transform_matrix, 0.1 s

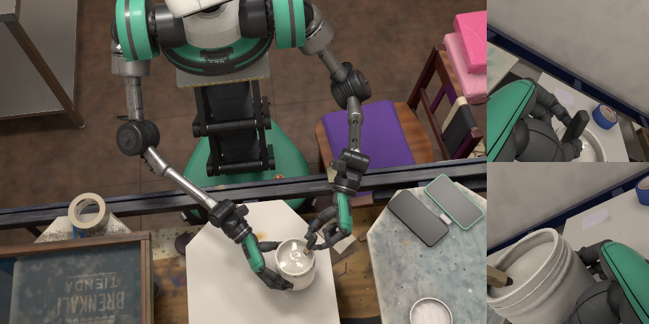R 645 136 82, 18 91 -38, 98 -20 0, 96, tips 14 -11 123, 21 105 125, 4 101 126, -13 100 122, -28 98 106. L 626 197 200, 40 -83 -38, -90 -43 0, 7, tips 15 -32 124, 15 -63 125, 7 -44 63, -10 -42 56, -22 -42 51. Camera 1086 117 1657, -43 -5 -90, 8 99 -9
right matrix: 0.078 0.981 0.180 0.645 0.368 -0.196 0.909 0.136 0.927 -0.005 -0.376 0.082; gripper: 0.096; thumb: 0.014 -0.011 0.123; index: 0.021 0.105 0.125; middle: 0.004 0.101 0.126; ring: -0.013 0.100 0.122; little: -0.028 0.098 0.106
left matrix: 0.162 -0.901 0.402 0.626 -0.339 -0.434 -0.835 0.197 0.927 -0.001 -0.376 0.200; gripper: 0.007; thumb: 0.015 -0.032 0.124; index: 0.015 -0.063 0.125; middle: 0.007 -0.044 0.063; ring: -0.010 -0.042 0.056; little: -0.022 -0.042 0.051

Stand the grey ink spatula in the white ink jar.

right matrix: 0.081 0.980 0.180 0.646 0.369 -0.197 0.908 0.136 0.926 -0.007 -0.377 0.081; gripper: 0.083; thumb: 0.016 0.008 0.128; index: 0.021 0.096 0.127; middle: 0.004 0.095 0.126; ring: -0.013 0.098 0.122
left matrix: 0.162 -0.901 0.402 0.626 -0.339 -0.433 -0.835 0.197 0.927 -0.001 -0.376 0.200; gripper: 0.010; thumb: 0.015 -0.029 0.124; index: 0.015 -0.065 0.125; middle: 0.007 -0.045 0.063; little: -0.021 -0.042 0.051
